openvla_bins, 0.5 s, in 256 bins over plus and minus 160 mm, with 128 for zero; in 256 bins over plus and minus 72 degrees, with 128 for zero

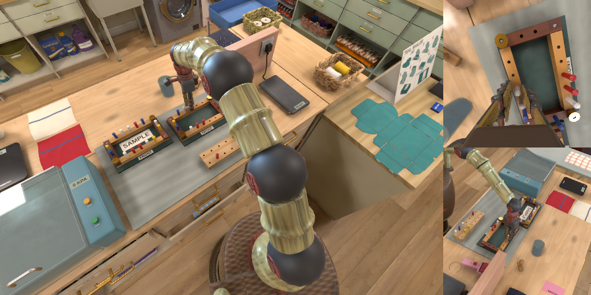R -153 -210 1018, -1 51 86, 36 81 -47, 26. Camera 841, 0 -50 -86

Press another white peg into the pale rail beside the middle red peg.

128 128 127 128 128 128 50
